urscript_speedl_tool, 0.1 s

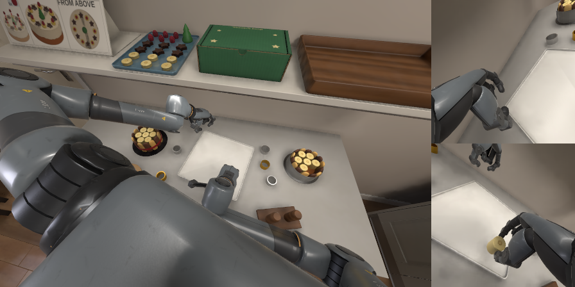R 38 582 205, 1 100 0, 42 -1 91, 16, tips 17 24 123, 26 69 125, 6 44 72, -13 40 63. L -56 554 469, 0 100 -1, -71 0 -70, 19, tips 17 -22 108, 26 -71 109, 6 -44 75, -13 -40 67. Base. Head 30 56. Camera 660, 0 83 56, 100 0 0

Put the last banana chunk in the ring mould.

speedl(in_tool([-0.139, 0.088, -0.060, 0.00, 0.00, 0.00]), a=5) # right
rq_move(222) # right
set_thumb([0.000, 0.000, 0.000]) # right
set_index([0.000, 0.000, 0.000]) # right
set_middle([0.000, 0.000, 0.000]) # right
set_ring([0.000, 0.000, 0.000]) # right
speedl(in_tool([0.000, 0.000, 0.000, 0.00, 0.00, 0.00]), a=5) # left
rq_move(204) # left
set_thumb([0.000, 0.000, 0.000]) # left
set_index([0.000, 0.000, 0.000]) # left
set_middle([0.000, 0.000, 0.000]) # left
set_ring([0.000, 0.000, 0.000]) # left
set_base([0.000, 0.000, 0.00])
set_head([0.00, 0.00])
